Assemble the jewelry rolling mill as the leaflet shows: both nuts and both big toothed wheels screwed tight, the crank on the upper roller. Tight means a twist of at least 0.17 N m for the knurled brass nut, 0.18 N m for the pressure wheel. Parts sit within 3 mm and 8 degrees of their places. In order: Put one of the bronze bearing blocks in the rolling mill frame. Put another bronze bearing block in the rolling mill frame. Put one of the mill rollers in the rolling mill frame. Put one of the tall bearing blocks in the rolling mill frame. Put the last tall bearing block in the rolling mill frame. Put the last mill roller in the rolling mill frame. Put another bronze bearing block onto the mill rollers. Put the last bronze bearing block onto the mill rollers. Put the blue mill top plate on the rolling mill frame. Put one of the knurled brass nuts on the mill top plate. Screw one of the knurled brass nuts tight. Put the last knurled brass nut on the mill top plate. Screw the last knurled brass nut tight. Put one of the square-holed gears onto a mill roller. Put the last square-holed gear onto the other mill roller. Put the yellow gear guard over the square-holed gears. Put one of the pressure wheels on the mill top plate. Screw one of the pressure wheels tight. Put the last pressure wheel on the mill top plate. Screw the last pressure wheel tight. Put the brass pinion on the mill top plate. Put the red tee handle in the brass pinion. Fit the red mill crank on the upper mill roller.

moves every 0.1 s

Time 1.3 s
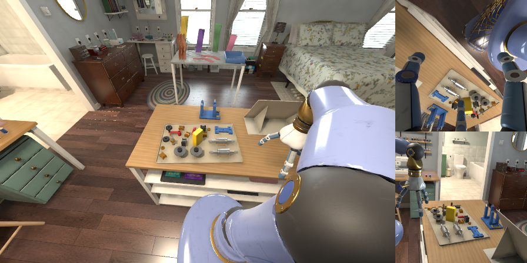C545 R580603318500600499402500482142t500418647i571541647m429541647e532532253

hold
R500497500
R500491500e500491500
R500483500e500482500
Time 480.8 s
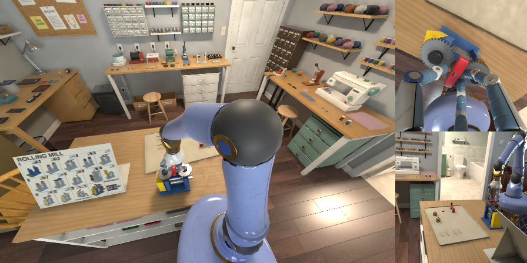C545 R476646329499600498598502518027t500463646i512507646m488507646e520534282

R501478510500498499500
R503483529501489495500
R505494549502480491500
R506506558501473488500
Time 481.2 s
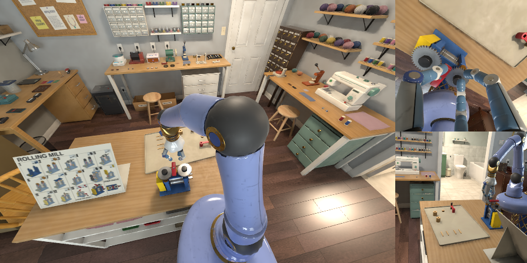C545 R478641344508600500592493537027t500463646i512507646m488507646e517536286

R507514555500469486500
R507519550499468485500
R507521547498468484500
R508522544496468484500e481530537
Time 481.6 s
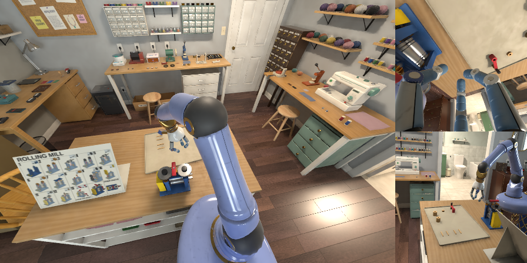C545 R482649366529596505561478576027t500463646i512507646m488507646e506546304

R508522542495468484500
R509524541493469483500
R510527540491470482500
R513530541490470482500
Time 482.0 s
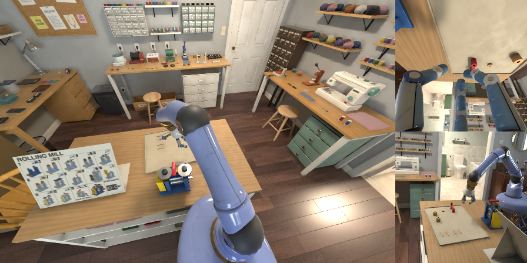C545 R486659384549587510516480597027t500463646i512507646m488507646e499562319

R515533541489471483500
R520537539488474483500
R523540536488478485500
R522535526492485490500
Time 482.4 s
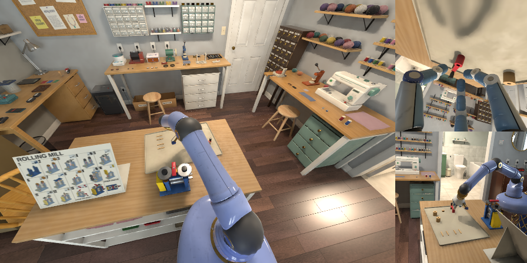C545 R495674400564576514479499598027t500463646i512507646m488507646e494583331

R519527515497492495500
R510514506500497498500
R503505501
R500501500
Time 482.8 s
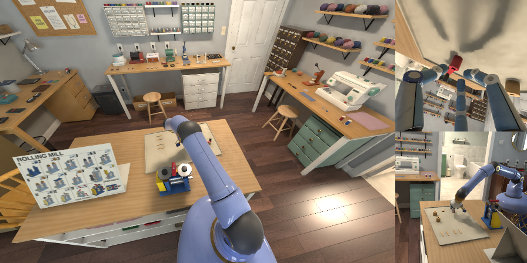C545 R499679403565574516475501597027t500463646i512507646m488507646e494590334

hold
hold
hold
R505505501
R511511503500501500500
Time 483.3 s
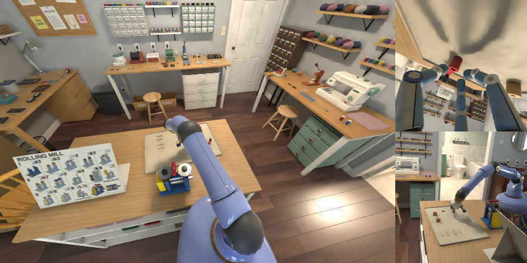C545 R501681403565574516475501597027t500463646i512507646m488507646e494590334

R515515503
R515516503
R512513501
R508509500
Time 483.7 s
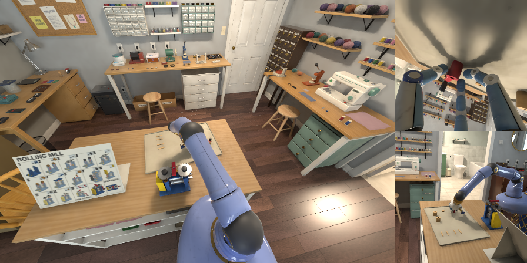C545 R506687404565574515476501597027t500463646i512507646m488507646e496593336

R505504499
hold
hold
hold
Rt500505500i496498500m504498500
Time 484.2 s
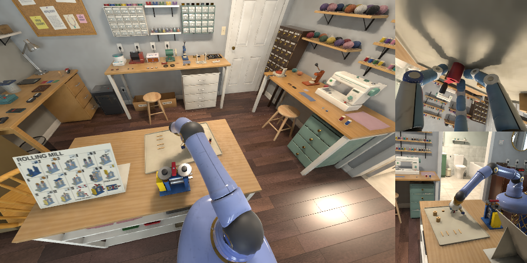C545 R507688404565574515476501597027t500463646i512507646m488507646e496593336

hold
Rt500505500i496497500m504498500
Rt500505500i496497500m505497500
R500500500t500504499i495497497m505497497
Rt500513495i485491489m515490489
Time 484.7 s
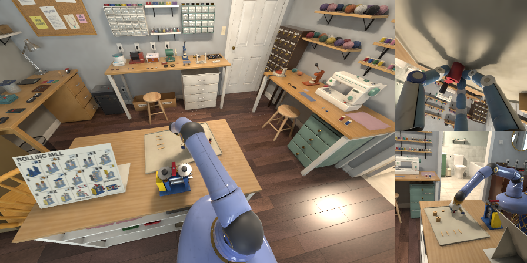C545 R507688404565574515476501597018t500467647i508505647m492505647e496593336

Rt500522491i476485480m524485480
Rt500525489i476485479m525484478
Ri476485480m524485479
Rt500524490m524485480
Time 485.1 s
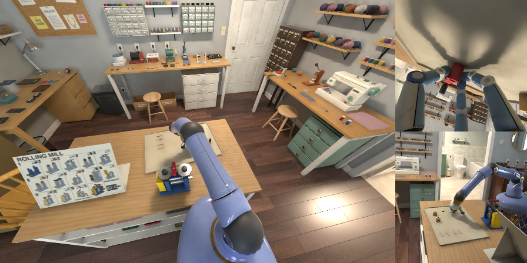C545 R507688404565574515476501597014t500469646i505504645m495504645e496593336

Ri476485480
hold
R500498500
R500492500
R500485500
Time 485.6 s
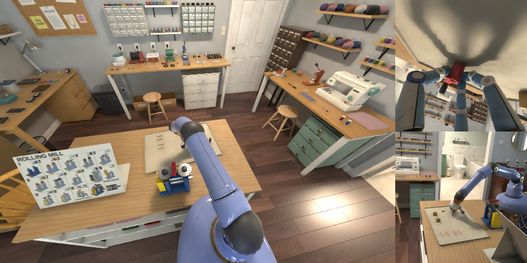C545 R507685404565574515476501597014t500469646i505505645m495504645e496592336

R500481500
R500479499
R500480499
R500482500500500500500
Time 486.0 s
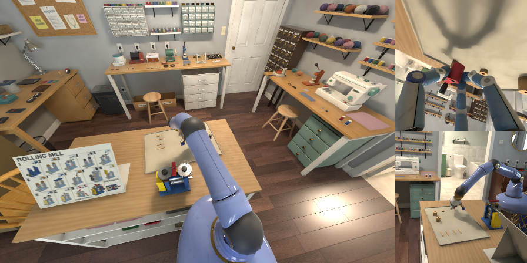C545 R507677404565574516476501597014t500469646i505505645m495504645e497586334

R500490500
R500496500
Rm523484480
hold
R500499499
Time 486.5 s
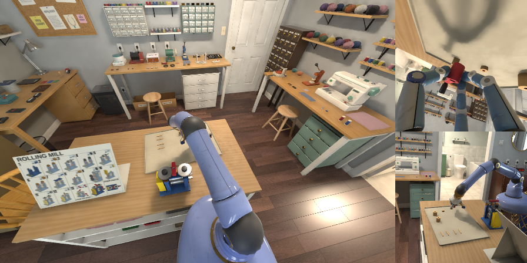C545 R507675404565574516476501597013t500469646i505505645m494504645e498585334

R500493493500500502500
R501488487499499504500
R502487479499499509500e517466490
R503490474498500513500
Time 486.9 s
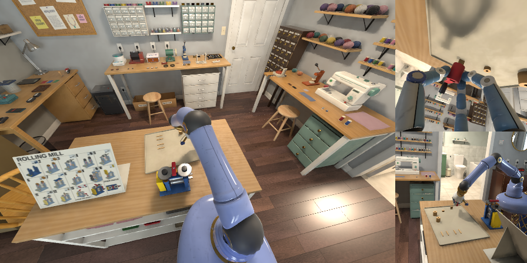C545 R507672399560579516475500597013t500469646i505505645m494504645e501575330

R504492472497500516500
R503494472496500518500
R503495473496500519500
R503497475496499519500
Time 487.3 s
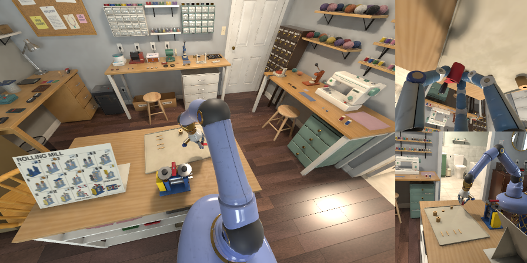C545 R508670385535593512474497597013t500469646i505504645m494504645e514560324

R503498476496499519500
R502498478496499519500
R502498478496500519500
R503499478496500519500m522483481
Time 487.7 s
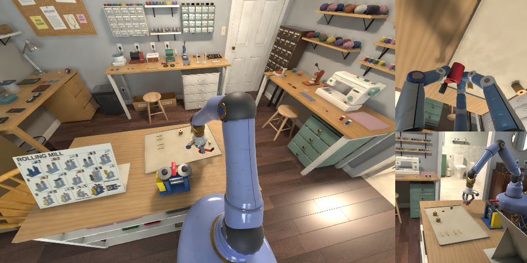C545 R508670375508599507474495596013t500469646i505504645m494504645e527551319

R503500479496499520500
R502500479496499520500
R502500479496499519500
R502500479497499519500
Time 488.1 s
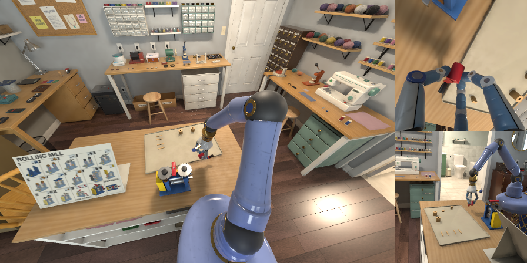C545 R508670365481598502474493596013t500469646i504504645m494503645e544549315

R502501479497499520500
R502501478497499520500
R501501478497499520500
R500502476496499520500
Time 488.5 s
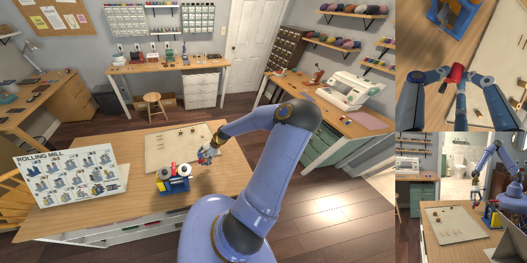C545 R508670357457590498475490596013t500469646i504504644m494503645e564553312

R499502475496499520500e557528492
R498502473497499520500e556532489
R497502472498499518500e550533487
R494502472498500516500e541532487
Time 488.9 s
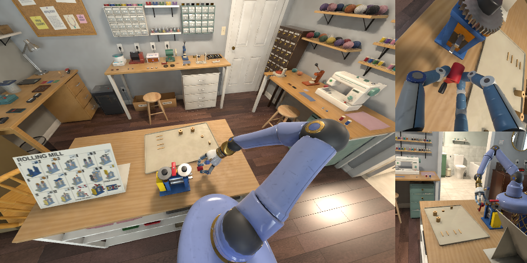C545 R506671343432573493477488597013t500469646i504504644m494503645e586565308

R490501477498500511500
R488500483499499506500
R492500491499499503500
R498500497
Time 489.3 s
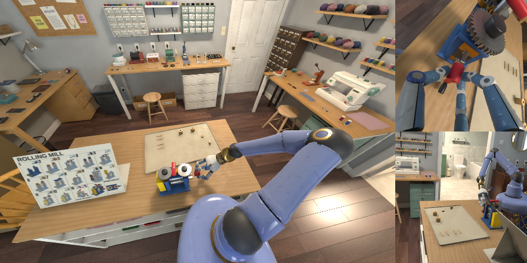C545 R502671337426567492478487597013t500469646i504504644m494503645e593571306

hold
hold
hold
R498500501501500500500
R496499500502500500500
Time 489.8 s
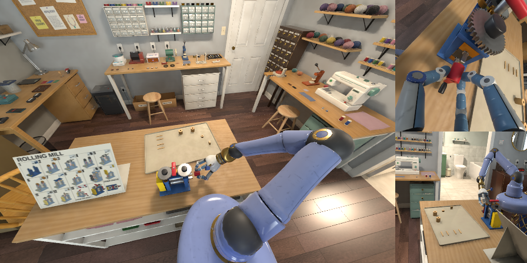C545 R502671337426567492478487597013t500469646i504504644m494503645e593572306

R497499500
hold
R500500500
hold
hold
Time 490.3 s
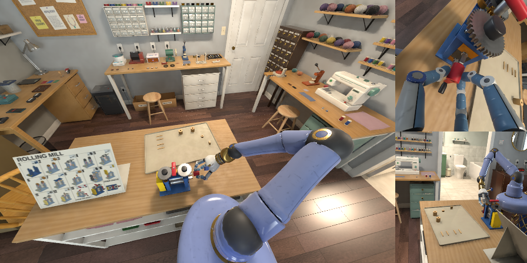C545 R501671337426567493478486596013t500469646i504504644m494503645e593572306

R497500499
R494500499501500500500
R492499499
R493499499
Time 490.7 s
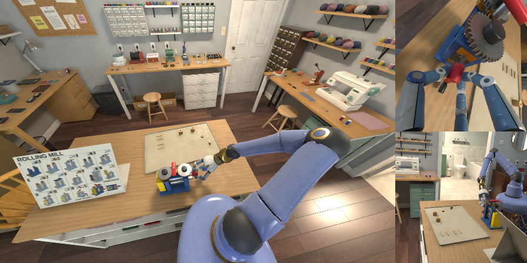C545 R498671337426567493478485596013t500469646i504504644m494503645e592572307

hold
R499500500
hold
hold
R496499499
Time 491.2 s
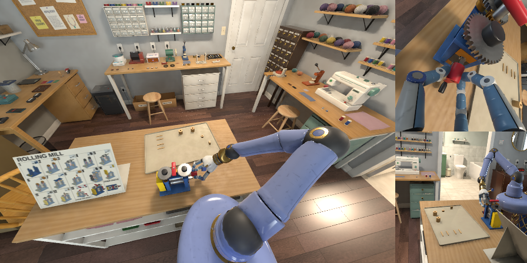C545 R498671337426567493478485596013t500469646i504504644m494503645e592572308

R493499499
R491500499
R492500498500500501500
R496501499498500506500
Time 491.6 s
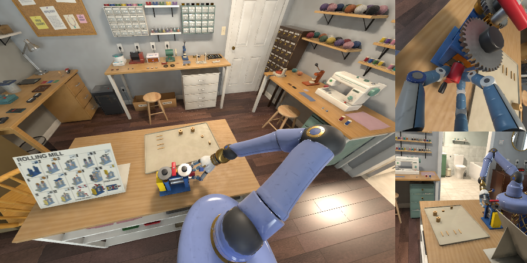C545 R495671336426567493478485596013t500469646i504504644m494503645e591572310

R499503500496500511500
R501504501494500509500
R500503501493499503500
R499503501492499499500
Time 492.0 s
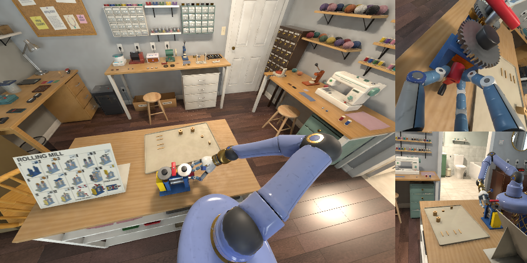C545 R494672336419558488478491597013t500469646i504504645m494503645e596581311

R499503501492499498500t500524490m521483482
Rm525485479
hold
hold
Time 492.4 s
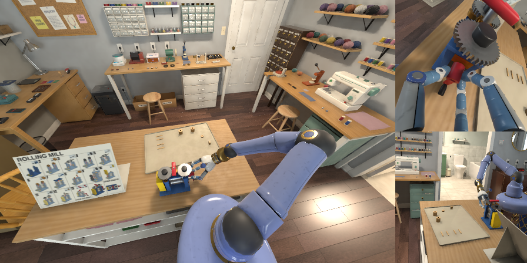C545 R494672336420558483477498597013t500469646i505504645m494503645e593580313

Rt500491500i507502502m494503501
Rt500486500
Rt500485500
Rt500491500i507503502
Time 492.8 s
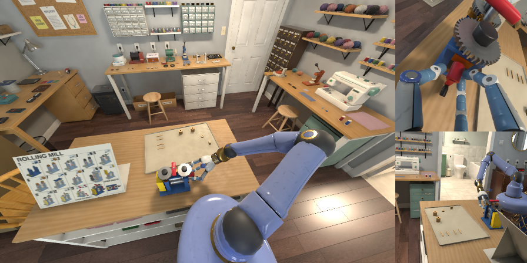C545 R494672336421558483478498597028t500457646i510506646m490506646e593580314

Rt500503500i503501501m498501501
Rt500507500i501500500
Rt500506501
hold
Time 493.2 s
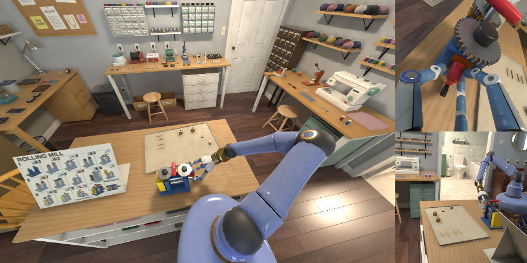C545 R494672336421558483477498597029t500461646i513507647m488507647e593580314

Ri499500500
hold
Rt500499500
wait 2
R501498499502500499500
R502497499504501498500
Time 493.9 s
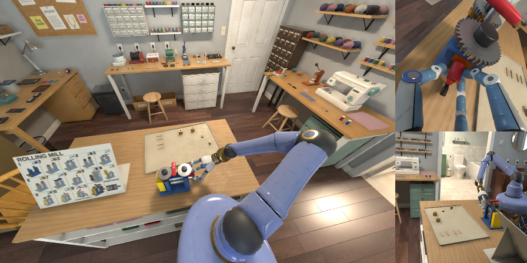C545 R494672336421559484478496597029t500460647i512507647m488507647e593579313

R502496499505501498500
R501496499505501498500
hold
R500499500501500499500
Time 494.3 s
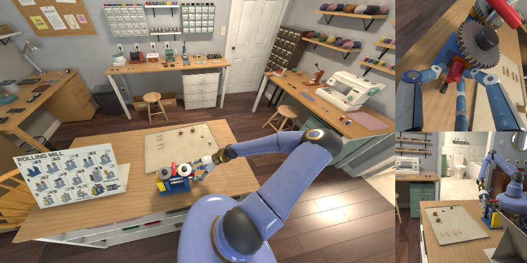C545 R495671336422562489479491597029t500460647i512507647m488507647e593576311

hold
hold
Rt500503500i497498500m503499500
Rt500505500i495497500m504498500
Rt500505500m505497500
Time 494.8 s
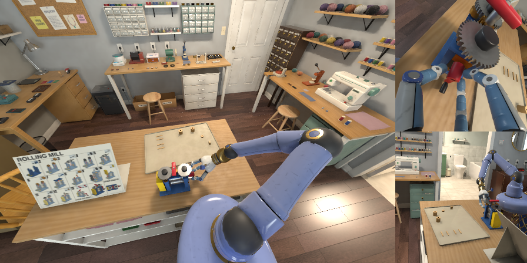C545 R495671336423562489479491597026t500462647i511506647m489506647e593576311

Rt500505500i495497500m505497500
Rt500505500i500500499m505497500
Rt500505500i500500499m500500499
Rt500508497i488493492m511493492
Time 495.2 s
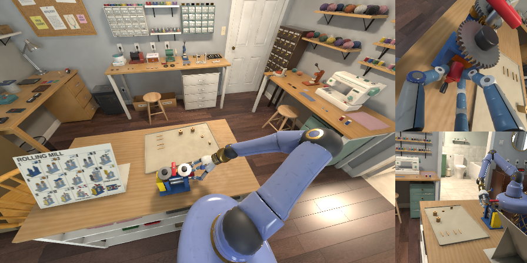C545 R495671336423562489479491597018t500467647i508505647m493505648e593576311

Rt500517493i477486484m521487483
Rt500524489i471482476m528482475
Ri473483478m527483477
Rt500523491m527484477
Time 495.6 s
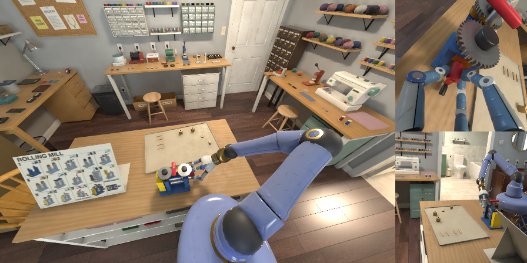C545 R495671336423562489479491597013t500468646i504504645m494504646e593576311

hold
hold
R500500500497500500500
R500500500494500499500
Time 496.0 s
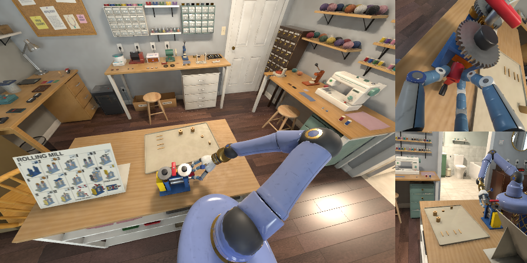C545 R495671336423562487479494598013t500469646i504504646m494504646e592576311

R500500501492500498500
R500500501492500498500
R500500500
R500500500
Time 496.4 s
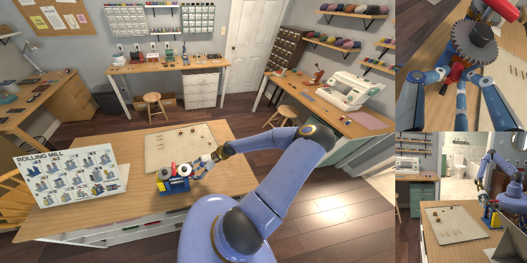C545 R495671336424562481479503598013t500469646i504504646m494504646e589575314

hold
hold
R500500500496500499500
R500500501493500499500
R500500501495500499500
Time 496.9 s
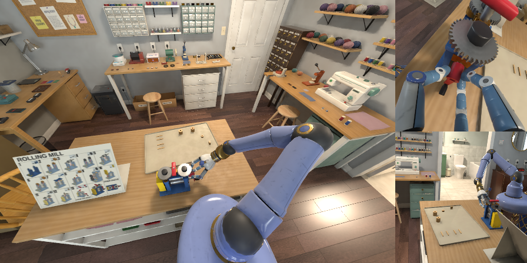C545 R495671336425562479479507597013t500469646i504504646m494504646e588574315

R500500500499500500500
R500500499502500504500
R500500499504500507500
R500500500503500506500
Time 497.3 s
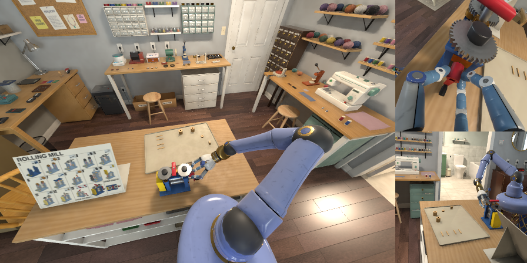C545 R495671336422558479478506597013t500469646i504504646m494504646e591578314

R499500500
hold
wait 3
R499500499
hold
